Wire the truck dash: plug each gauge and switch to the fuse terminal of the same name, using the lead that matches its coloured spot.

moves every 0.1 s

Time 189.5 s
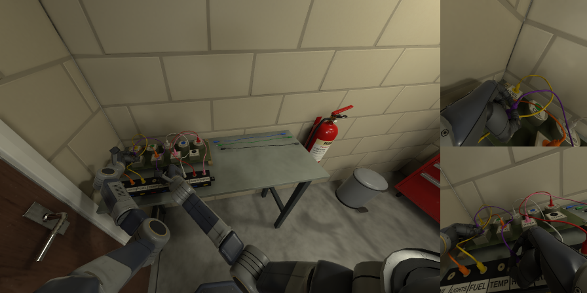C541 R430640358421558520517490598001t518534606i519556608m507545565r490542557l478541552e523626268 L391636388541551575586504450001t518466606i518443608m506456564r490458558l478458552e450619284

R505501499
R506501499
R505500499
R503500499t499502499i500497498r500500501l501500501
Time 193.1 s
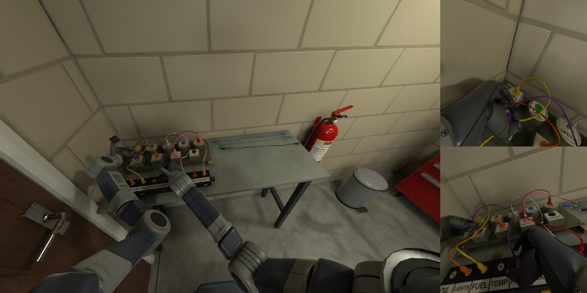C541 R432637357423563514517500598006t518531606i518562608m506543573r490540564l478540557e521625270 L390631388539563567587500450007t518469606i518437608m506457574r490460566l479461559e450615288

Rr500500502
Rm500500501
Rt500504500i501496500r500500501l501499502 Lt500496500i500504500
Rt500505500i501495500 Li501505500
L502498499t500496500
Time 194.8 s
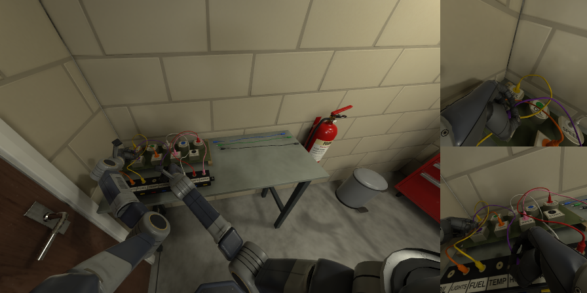C541 R431640359422561514517499599000t519538605i520552607m506544571r490540563l479539557e521625271 L390634389538562568587501450000t520461605i521448607m506457571r490460563l479461556e449617288

R502516499m500500497 Lm500500497
Lm500500497r500500497l500500498
Rm500500497r500500497l500500498 Lt498494498m500500497r500500497l500500498
hold
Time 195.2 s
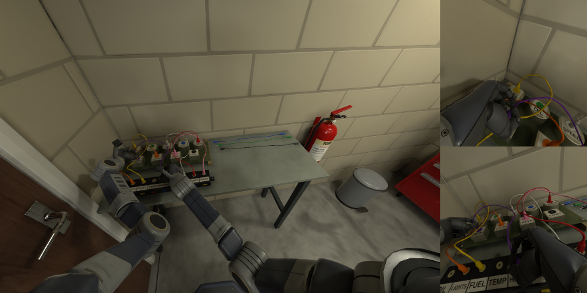C541 R431640359422561514517499599000t520538605i521552607m506544568r490540560l479540554e521625271 L390634389538562569587501450000t521461605i522448607m506456567r490460560l479460554e449617289

Lm500500497r500499497l500499498
Rm500500497r500501498l500501498
R502514499 L501514499m500500498
R501507499499500499500t498503499i499496498m500500501r500500501l500500501 L500507499499500500500t497498499i498504498m500500501r500500502l500500501
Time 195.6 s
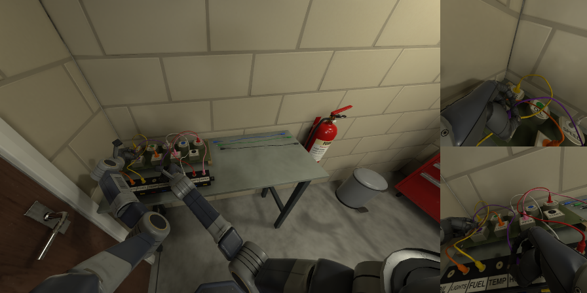C541 R431640359422561514517499599000t520538605i521552607m506544564r490541557l479541552e521625271 L390634389538562568587501450000t521461605i522448607m506456564r490459557l478459552e449617288

R501500499500500500500t498496501i498505500m500500506r500499504l501499504 L500500498500500500500t497504501i497495500m500500506r500501506l501502503
R502499498t498492502i498511501r500499508l500499507 L500498497t497509502i497488501m500502508r500501505l500501505
R504497497t498491502i498513500m500500506 L499497494t498510502i498487500m500501506l500501504
R508492497t499493501m500500505r499501504 L498492491t499508502m500500502r500500502
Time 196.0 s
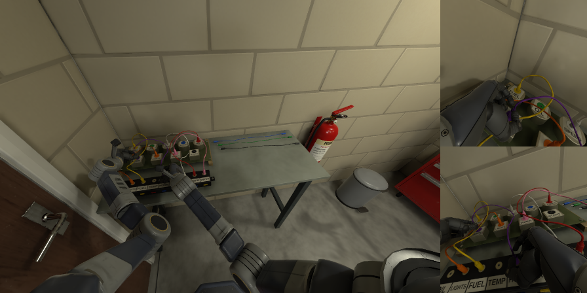C542 R433639357422562514517499599008t517530607i518563608m506543571r491540565l479539558e523626269 L390633386538562568587501450008t518470606i518437608m506458572r490460562l478461556e450617286

R511488496t500497500i499504500 L497487489t499503500m500498503r500500502l500500502
R513484496l500500501 L496483488i500499500r500500502
R513480497i500499500 L495480489m500499502r500500502l501500502
R509473498 L497474493t500499500i500501500e500492508
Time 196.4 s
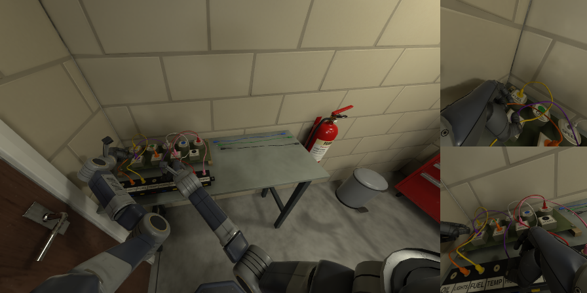C541 R438632356422561514517499598010t518529606i518565608m506543574r490541566l478540559e525627268 L388626382538562568587501451011t517472606i518435607m506456574r490460565l479461558e450617287

R507466500 L500469497500501501500e500489512
R518461506500499495500 L507465499498507506500l500500501
R534460512500498490500 L514463498496513511500r500500501
R547462516500497487500 L518468498495518515500
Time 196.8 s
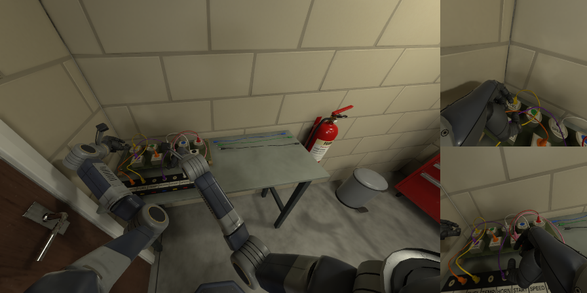C541 R449615360429569513515497599010t518529606i518565608m506543574r490541566l478540560e523624273 L391611381539569561579509439010t517471606i518435607m506456574r490460566l479461559e449612291

R554468519499496484500 L521476498495521517500
R557473520499496483500 L523482498495522518500
R559477520500496483500 L523485498494522518500
R560484521500496482500 L523489497494521518500
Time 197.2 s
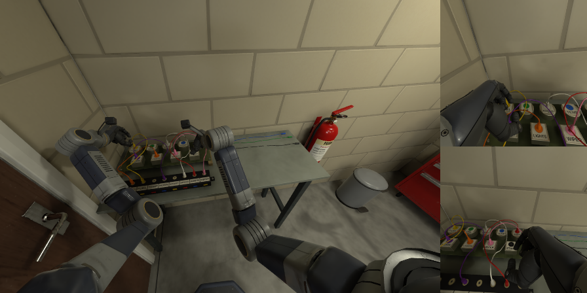C541 R475604369448585509508494599010t518529606i518565608m506543574r490541566l478540560e525618286 L401604380535584541550520416010t517471606i518435607m506456574r490460566l479461560e444609294

R561490522499497481500 L524492497494521518500
R562494521499497481500 L524494497494522518500
R562495521500496482500 L523494497494522518500
R561495521500496482500 L524494497494522518500
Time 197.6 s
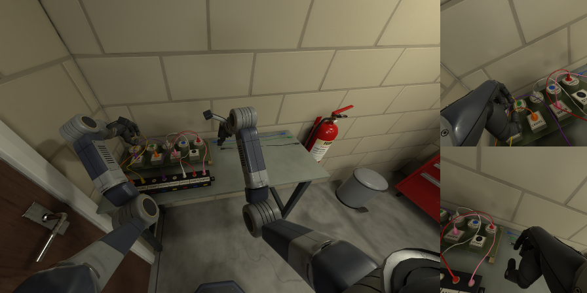C541 R503602379473596506501494600010t518529606i518565608m506543574r490541566l478540560e532611297 L410602378520595523513520403010t517471606i518435607m506456574r490460566l479461560e441606296

R560494521500496482500 L524494497495522518500
R559495521500497482500 L523495497495520517500
R556496520500497483500 L521496497495518515500
R549496516500497485500 L519496497495516513500
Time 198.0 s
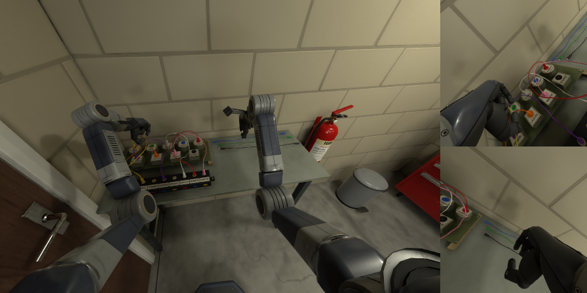C542 R529600389499600505495495600010t518529606i518565608m506543574r490541566l478540560e542605305 L419600377500599512480512403010t517471606i518435607m506456574r490460566l479461560e440603298

R541496513500498488500 L516497497496514512500
R532497511500498490500 L512497497497511509500
R525498508500499492500 L509497497498508506500
R514499503 L505498498499505504500
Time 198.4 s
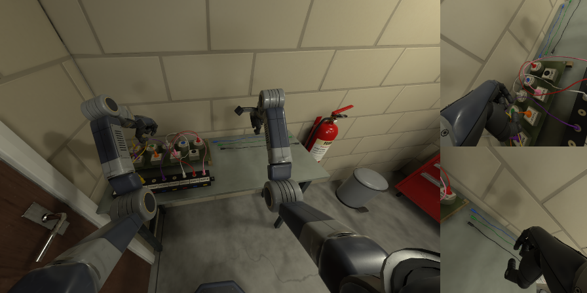C542 R543600393513599504492497600010t518529606i518565608m506543574r490541566l478540560e548601308 L423599376488599508464504407010t517471606i518435607m506456574r490460566l479461560e440601299

hold
hold
R499499499
hold
